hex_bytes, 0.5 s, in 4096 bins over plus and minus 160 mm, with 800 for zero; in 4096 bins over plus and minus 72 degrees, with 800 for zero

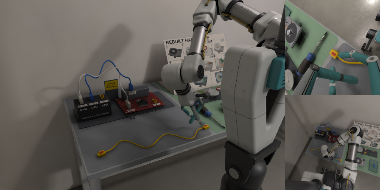R 262 546 821, 51 82 27, -72 57 -38, 55, tips 0 52 157, 21 12 199, -21 13 200. Base. Camera 607, 0 47 89, 100 -1 0

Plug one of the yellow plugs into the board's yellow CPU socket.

802801926800800800AF1800800800800800800800800800800800800
